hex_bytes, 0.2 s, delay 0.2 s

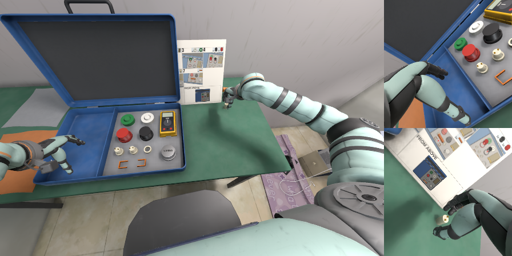R 186 466 443, -1 100 -1, -18 0 98, 37, tips 13 14 105, 18 64 106, 3 64 106. L -359 405 143, 2 100 -10, 18 -10 -98, 81, tips 13 10 103, 18 -89 104, 3 -89 105. Base. Head -12 49. Camera 1324, 3 85 53, 100 -3 0

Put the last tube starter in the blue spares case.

7CA88188E7F580882489E8008008008008008008008008008017FC801800800800000800800800800800800800800800800800800800800
